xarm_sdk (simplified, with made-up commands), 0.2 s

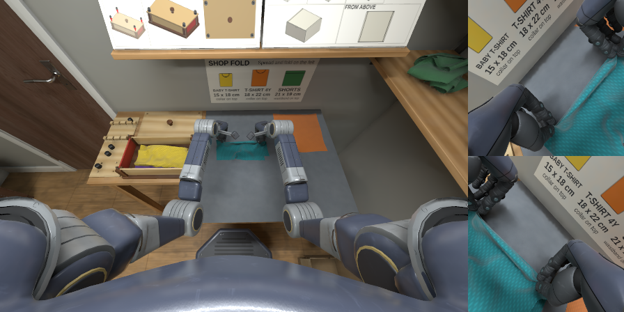R 585 -121 44, 0 0 -100, 96 27 0, 0, tips 16 32 124, 21 46 124, 7 44 124, -13 47 122, -28 49 109. L 587 54 44, -1 0 -100, -96 28 1, 0, tips 13 -34 123, 21 -45 124, 6 -44 124, -13 -47 122, -27 -49 109. Base. Head 0 60. Camera 101 0 724, 50 0 -87, 0 -100 0
right.set_servo_cartesian([584.7, -121.3, 44.2, -179.8, -0.1, 105.7])
right.set_gripper_position(0)
right.move_thumb(15.8, 32.0, 124.1)
right.move_index(20.7, 45.7, 124.1)
right.move_middle(6.6, 44.1, 124.0)
right.move_ring(-12.8, 46.7, 121.8)
right.move_little(-27.8, 48.6, 109.3)
left.set_servo_cartesian([587.4, 53.5, 43.5, 179.7, -0.3, -106.2])
left.set_gripper_position(0)
left.move_thumb(13.2, -34.0, 122.9)
left.move_index(21.4, -45.0, 123.9)
left.move_middle(6.4, -44.0, 123.8)
left.move_ring(-12.9, -47.0, 122.0)
left.move_little(-27.3, -48.7, 109.4)
base.move(0.0, 0.0, 0.0)
head.move(0.1, 60.1)

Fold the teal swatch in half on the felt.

right.set_servo_cartesian([593.8, -121.5, 34.4, -179.9, 0.0, 105.7])
right.move_thumb(19.0, 67.0, 107.1)
right.move_index(18.5, 27.5, 115.1)
right.move_middle(4.8, 37.1, 119.9)
right.move_ring(-12.7, 47.4, 121.7)
right.move_little(-27.7, 48.5, 109.3)
left.set_servo_cartesian([596.5, 53.3, 34.7, 179.8, -0.3, -106.1])
left.move_thumb(19.5, -65.1, 108.0)
left.move_index(17.9, -27.7, 114.7)
left.move_middle(5.0, -37.6, 120.2)
left.move_ring(-12.8, -47.4, 121.6)
left.move_little(-27.6, -48.9, 109.3)
base.move(0.0, 0.1, 0.0)
